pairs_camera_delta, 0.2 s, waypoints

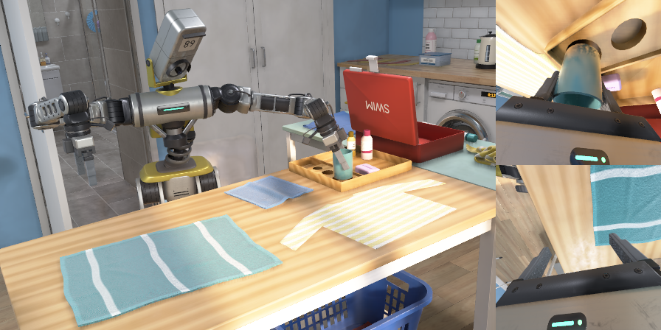R -452 30 1442, 8 95 31, 52 23 -82, 110. L 334 -8 1747, 49 85 17, 24 -32 92, 66. Base. Camera 650, -7 -95 -32

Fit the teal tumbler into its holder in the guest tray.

R: position x=+0 y=+0 z=+0 rotation rx=-0.1 ry=-0.7 rz=-0.1 | L: position x=+0 y=+6 z=+2 grip=-7 | base forward=+0 left=+0 turn_left=+0.0
